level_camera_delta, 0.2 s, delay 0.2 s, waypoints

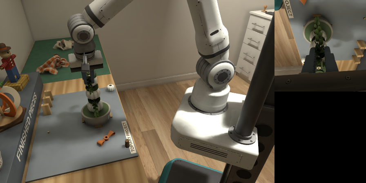R -195 391 676, -9 96 27, -95 -1 -30, 15. Base. Camera 668, -1 55 83, 100 2 0

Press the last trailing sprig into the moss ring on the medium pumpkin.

R507497501501505499498 B500500500
